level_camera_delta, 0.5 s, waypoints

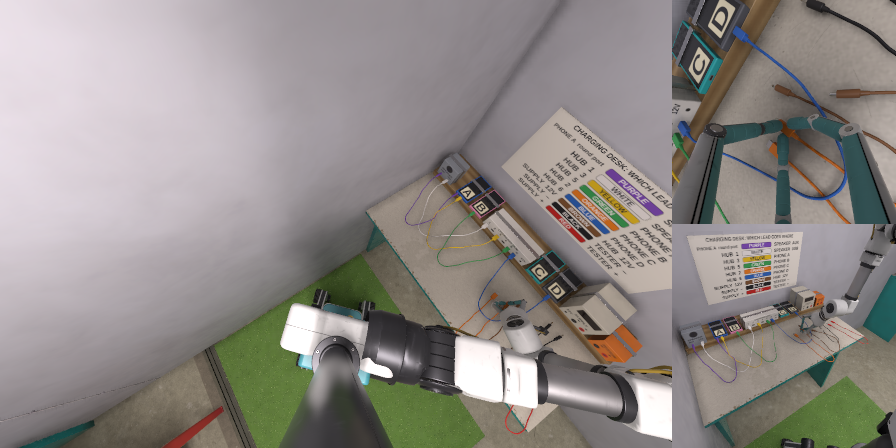R 666 1105 87, 43 83 35, -64 56 -53, 9, tips 0 -9 198, 11 5 199, -11 5 199. Base. Camera 1141, -1 93 36, 100 1 0

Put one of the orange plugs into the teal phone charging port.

R518463520499503502491t500500500i496500499m504500499 B500500500
